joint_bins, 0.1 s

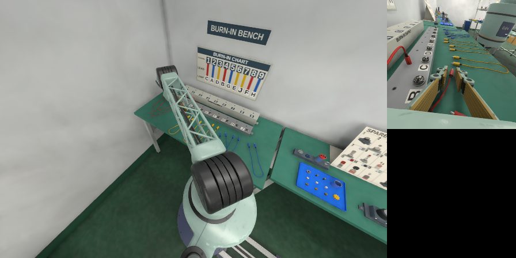R joints 35 87 41 -23 110 -21, 599 -541 828, -87 16 -46, 17 98 1, 26. Torso joints 224. Base. Camera 23 147 1648, 36 -52 -78, -82 -57 0

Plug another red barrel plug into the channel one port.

128 128 127 128 128 128 38 128 128 128 128
